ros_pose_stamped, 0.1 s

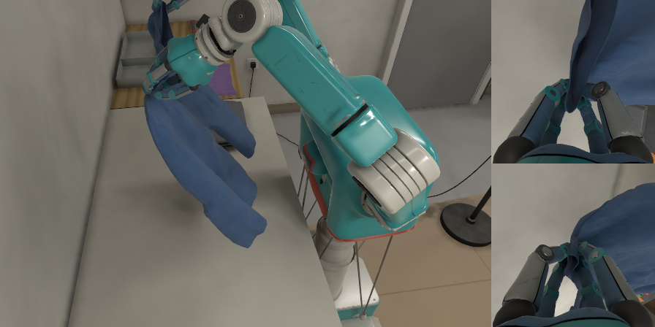R 516 -158 613, 75 24 -61, -58 69 -43, 0, tips 0 -9 124, 8 0 125, 0 5 127, -9 0 124. L 519 179 609, 75 -25 -62, -59 -69 -43, 4, tips 0 8 124, 7 0 126, 0 -9 125, -7 0 126. Base. Camera 444 737 946, -11 -72 -69, -99 15 0
right_pose: {position: {x: 0.5162, y: -0.1579, z: 0.6133}, orientation: {x: -0.388, y: 0.810, z: -0.059, w: 0.436}}
right_gripper: {position: 0.0003}
right_thumb: {thumb_x: 0.0000, thumb_y: -0.0088, thumb_z: 0.1240}
right_index: {index_x: 0.0076, index_y: 0.0000, index_z: 0.1251}
right_middle: {middle_x: 0.0000, middle_y: 0.0049, middle_z: 0.1266}
right_ring: {ring_x: -0.0094, ring_y: 0.0000, ring_z: 0.1236}
left_pose: {position: {x: 0.5185, y: 0.1790, z: 0.6091}, orientation: {x: -0.809, y: 0.392, z: -0.435, w: 0.053}}
left_gripper: {position: 0.0038}
left_thumb: {thumb_x: 0.0000, thumb_y: 0.0084, thumb_z: 0.1240}
left_index: {index_x: 0.0073, index_y: 0.0000, index_z: 0.1261}
left_middle: {middle_x: 0.0000, middle_y: -0.0088, middle_z: 0.1255}
left_ring: {ring_x: -0.0074, ring_y: 0.0000, ring_z: 0.1261}
base: {forward: 0.0000, left: 0.0000, turn_left: 0.000}

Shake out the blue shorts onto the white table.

right_pose: {position: {x: 0.5052, y: -0.1581, z: 0.6009}, orientation: {x: -0.388, y: 0.810, z: -0.059, w: 0.435}}
right_gripper: {position: 0.0000}
right_thumb: {thumb_x: 0.0000, thumb_y: 0.0223, thumb_z: 0.0995}
right_index: {index_x: -0.0344, index_y: 0.0000, index_z: 0.0826}
right_middle: {middle_x: 0.0000, middle_y: -0.0398, middle_z: 0.0813}
right_ring: {ring_x: 0.0285, ring_y: 0.0000, ring_z: 0.0870}
left_pose: {position: {x: 0.5077, y: 0.1798, z: 0.5966}, orientation: {x: -0.809, y: 0.392, z: -0.434, w: 0.053}}
left_gripper: {position: 0.0000}
left_thumb: {thumb_x: 0.0000, thumb_y: -0.0226, thumb_z: 0.0987}
left_index: {index_x: -0.0372, index_y: 0.0000, index_z: 0.0822}
left_middle: {middle_x: 0.0000, middle_y: 0.0318, middle_z: 0.0831}
left_ring: {ring_x: 0.0363, ring_y: 0.0000, ring_z: 0.0817}
base: {forward: 0.0001, left: 0.0000, turn_left: 0.000}
